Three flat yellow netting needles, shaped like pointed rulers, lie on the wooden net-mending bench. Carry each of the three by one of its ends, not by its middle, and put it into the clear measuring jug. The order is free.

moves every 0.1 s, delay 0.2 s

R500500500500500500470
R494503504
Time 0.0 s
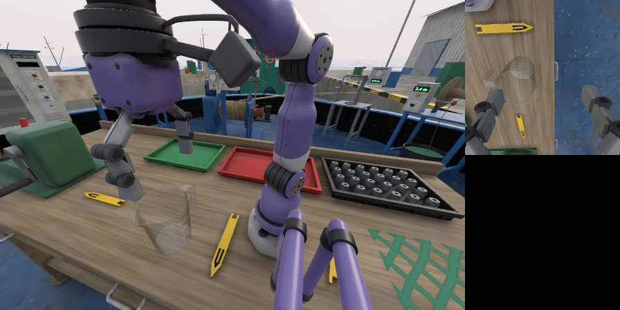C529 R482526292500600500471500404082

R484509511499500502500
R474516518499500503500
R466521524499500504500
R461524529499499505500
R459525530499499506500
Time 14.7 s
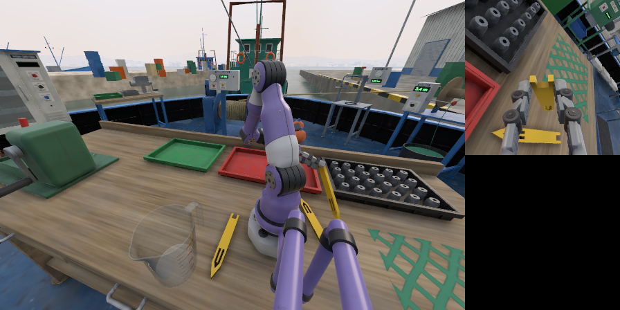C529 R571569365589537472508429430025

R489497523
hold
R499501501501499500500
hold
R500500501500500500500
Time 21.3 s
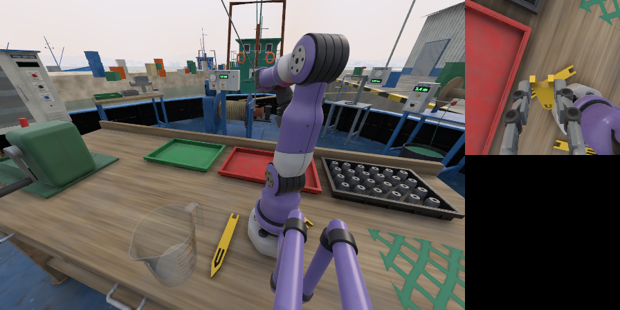C529 R554554364538591484509479403025

R465503489504517508500
R466502488504516507500
R467500488503516506500
R469498487503515506500
R472496486502514506500
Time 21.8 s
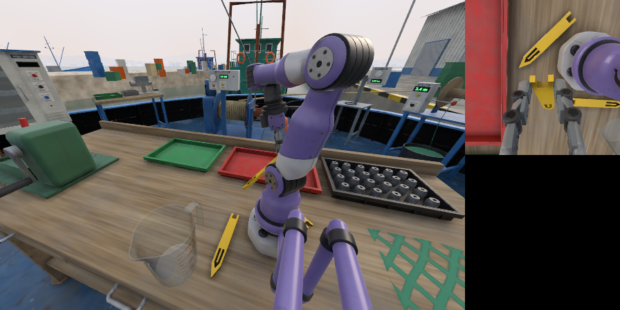C529 R536555359520597485483489402025

R474495486502513505500
R476494486502512504500
R478492485501512503500
R480491484501512503500
R482492485501511503500
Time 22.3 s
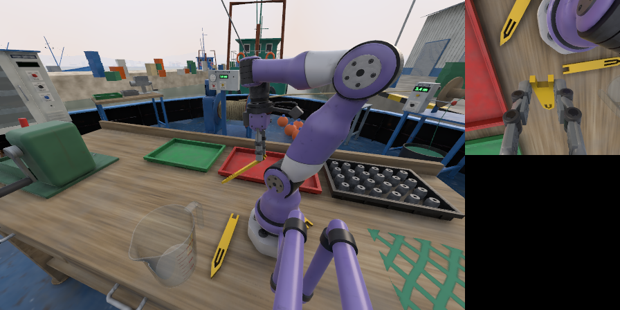C529 R520553351508599487460492409025

R484493487500510502500
R485492486500510502500
R484490484500510502500
R485488483500510502500
R486487482500511501500
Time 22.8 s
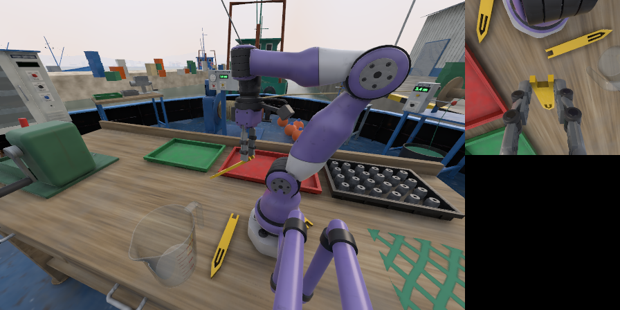C529 R511549343501599488442491419025

R488486481500511501500
R489486481500511501500
R489487480500512502500
R489487480499512502500
R489487480499511502500
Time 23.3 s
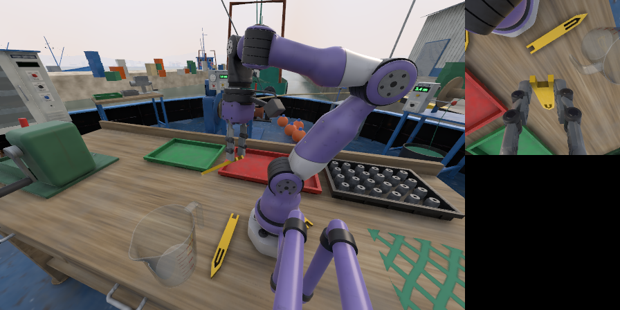C529 R503543334496599489428490432025

R489488480499511502500
R489489480499512503500
R489490479498512503500
R488491478498512502500
R487491477498512502500
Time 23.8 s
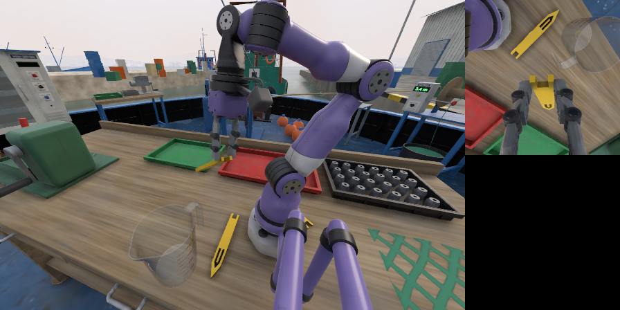C529 R496537323490599491415486449025

R488491475497512503500
R488491473496512503500
R487492472495512503500
R486492471495512503500
R486492471495513503500
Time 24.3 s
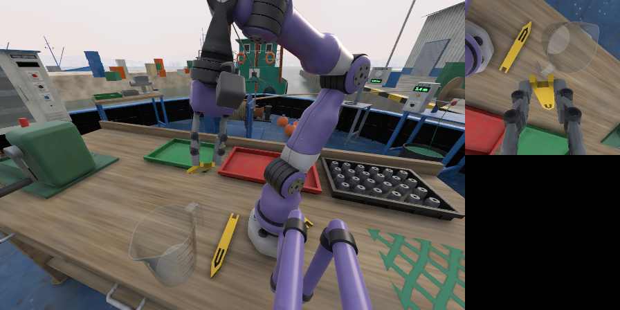C529 R490532310483598490407481470025

R486493470494513503500
R486494469493513502500
R485494468492514502500
R483494468491514501500
R482495468489513500500
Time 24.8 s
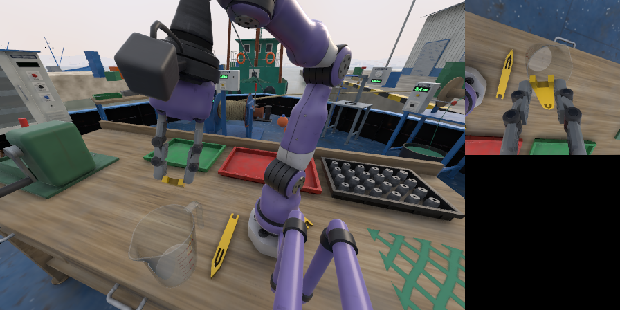C529 R482529295476596485403475495025

R484496472488511500500
R489497478490509499500
R494500485493505499500
R497501493
hold
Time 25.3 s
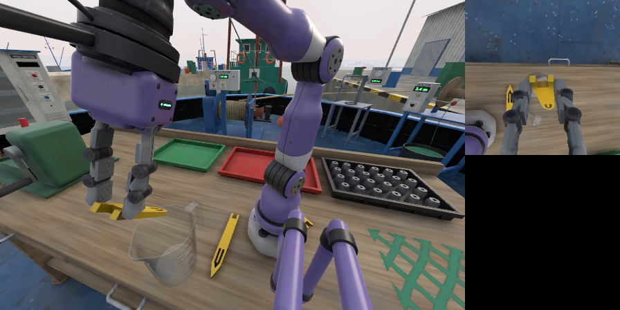C529 R473526280472593475405476521025

hold
R499501501
R496506504497500499500
R494514508493500499500
R494526516488500498500
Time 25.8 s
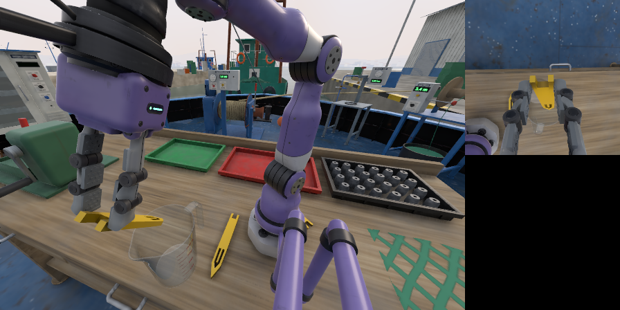C529 R473527278471592473405477523025

R496536523484500497500
R497542525482500497500
R497543525482500498500
R497540522485501498500
R498535518487501498500
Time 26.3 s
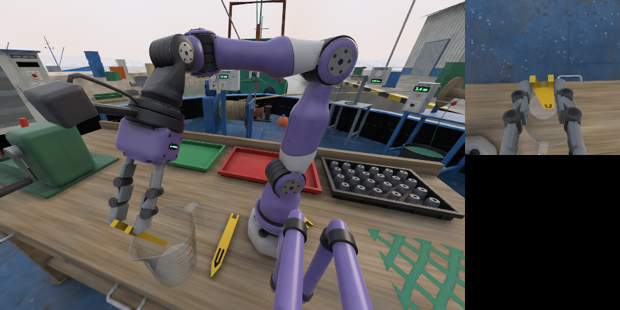C529 R470542288475583450405488527025

R499527513490500498500
R499519509494500499500
R499513506496500499500
R500509503
R500504501499501500500
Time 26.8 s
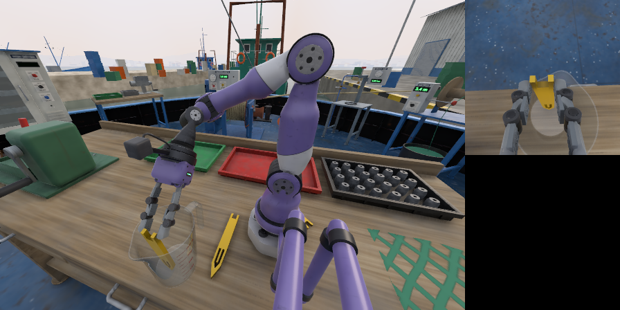C529 R468559296477570432404497529025

hold
hold
hold
R500500500500500500517
hold
hold
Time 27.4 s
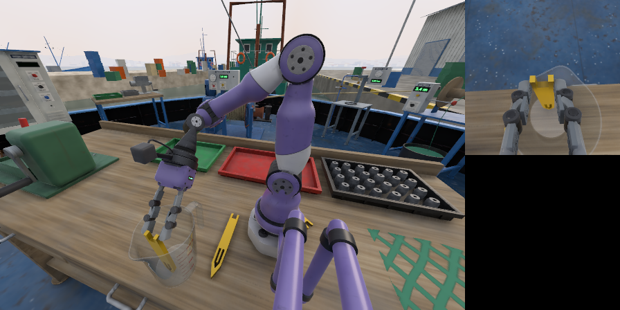C529 R468562297477568431405498530025

hold
hold
hold
hold
hold
